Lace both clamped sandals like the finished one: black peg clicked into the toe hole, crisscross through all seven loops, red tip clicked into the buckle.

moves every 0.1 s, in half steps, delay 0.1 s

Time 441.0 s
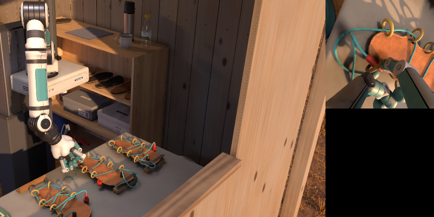C525 R430734596549584523543500410037t500525607i513496649m516522608r484522608l492497647e389589622

Rt500500499
Rl502500499
Rt500500501
Rl502501500
Rt500500502l503501500
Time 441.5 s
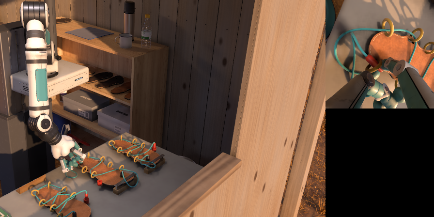C525 R430734596549584523543500410037t500525607i513496649m516522608r484522608l493498646e389589622

Rt500500502
hold
Rt500500499l502500499
R498498501497502502500t500499499l500499500
R499498498491506509500l497497501
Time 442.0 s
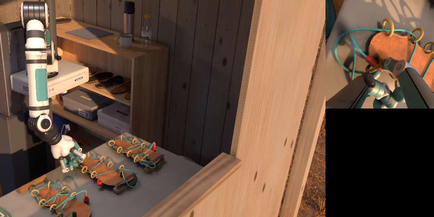C525 R430734596549584523543499410037t500525607i513496649m516522608r484522608l493498647e389588622

R500496497488512514500t500500499
R500496497485514518500l497498501
R501494494484508516500
R505492497480496514500
R508490497477486509500t500500502l504503498
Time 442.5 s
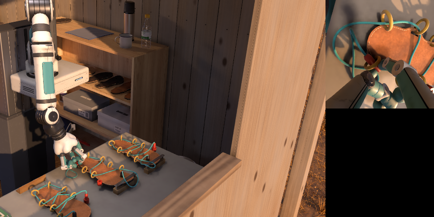C525 R430734594539592509536493407037t500525606i511495648m516522608r484522608l489495649e392584627

R509490499476482507500t500500503l504502498
R509490499476480507500l504502497
R508492501480480507500t500500499i498500499l505502497
R508492501483480507500t500499499i497499499l506502497
R508492501483480507500l507502496
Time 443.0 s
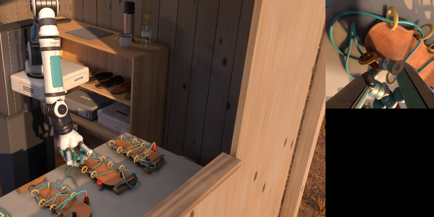C525 R432732593532595495554478419037t500525607i511495648m516522608r484522608l491498647e396579634

R510494503483480507500t500500499
R511494505487478506500i496499499l507501496
R511496505490476507500
R511498505490476507500
R512498506490476507500
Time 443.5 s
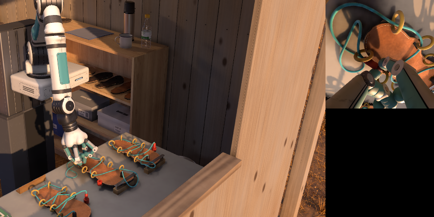C525 R435731594527596490571473435037t500525606i512493650m516522608r484522608l494498646e399578637

R509496506492474506500
R507496507495472503500
R506498508497472502500
R507498507497472502500
R506498505496472501500
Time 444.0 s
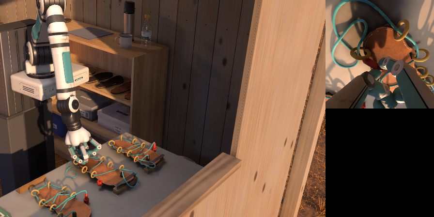C525 R438730595526596492586473457037t500525606i513493650m516522608r484522608l494498645e401578638

R509498506497472502500
R516498508499474506500
R521500509500474507500
R520502508501474509500
R520500508501474509500
